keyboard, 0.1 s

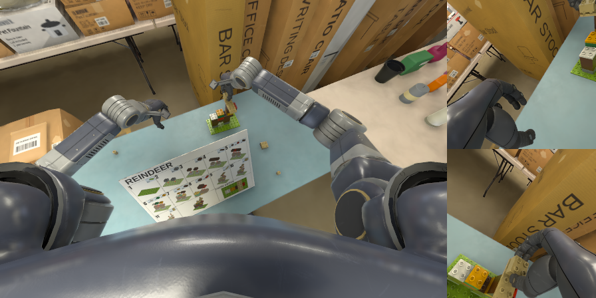R 16 555 509, -2 100 2, -35 -2 94, 25, tips 15 25 124, 24 66 125, 6 66 125, -10 42 56, -22 41 51. L -250 564 380, 1 100 0, -7 0 -100, 44, tips 15 -17 124, 23 -76 126, 6 -76 125, -10 -41 66, -22 -39 60. Base. Head 0 66. Camera 1508, 0 91 40, 100 0 0

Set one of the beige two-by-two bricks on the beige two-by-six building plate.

R> f1 x15
